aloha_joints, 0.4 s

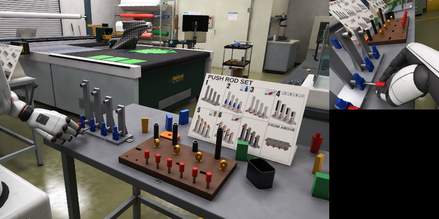R joints -55 47 104 138 -81 55, 560 288 16, 76 -2 -65, -2 -100 0, 1, tips 22 51 176, 23 83 178, 9 64 89, -14 61 80, -31 59 72. Torso joints 575. Base. Camera -53 -539 462, 79 51 -33, 55 -83 2
[-0.966, 0.824, 1.819, 2.414, -1.408, 0.967, 0.01, 0.022, 0.051, 0.176, 0.023, 0.083, 0.178, 0.009, 0.064, 0.089, -0.014, 0.061, 0.080, -0.031, 0.059, 0.072, 0.575, 0.000, 0.000, 0.000]

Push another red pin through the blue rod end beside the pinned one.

[-0.937, 0.841, 1.780, 2.398, -1.403, 0.937, 0.00, 0.024, 0.063, 0.172, 0.024, 0.070, 0.174, 0.009, 0.064, 0.089, -0.015, 0.060, 0.079, -0.030, 0.059, 0.072, 0.575, 0.000, 0.000, 0.000]
